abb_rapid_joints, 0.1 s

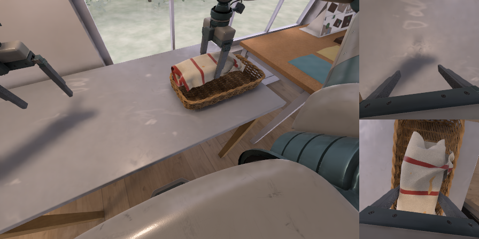R joints 128 57 -123 112 -71 83 -43, 536 -353 111, 0 1 -100, -100 -2 0, 113. L joints 106 48 -91 105 -77 98 -122, 580 268 132, 0 0 -100, 0 -100 0, 128. Torso joints 601. Base. Camera 120 -29 454, 51 -22 -83, -40 -92 0
T_ROB_R: MoveAbsJ [128.2,56.8,-122.8,111.8,-71.3,82.8,-42.9], vmax, fine, tool0;
T_ROB_R: g_MoveTo 112.7;
T_ROB_L: MoveAbsJ [105.6,47.6,-90.7,104.6,-77.2,97.6,-122.3], vmax, fine, tool0;
T_ROB_L: g_MoveTo 128.0;
Set_torso [601.2];
Set_base [0.0,0.0,0.0];

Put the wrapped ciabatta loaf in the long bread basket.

T_ROB_R: MoveAbsJ [128.7,62.6,-123.2,110.2,-73.7,86.4,-49.4], vmax, fine, tool0;
T_ROB_R: g_MoveTo 106.0;
T_ROB_L: MoveAbsJ [105.5,47.6,-90.7,104.6,-77.2,97.6,-122.3], vmax, fine, tool0;
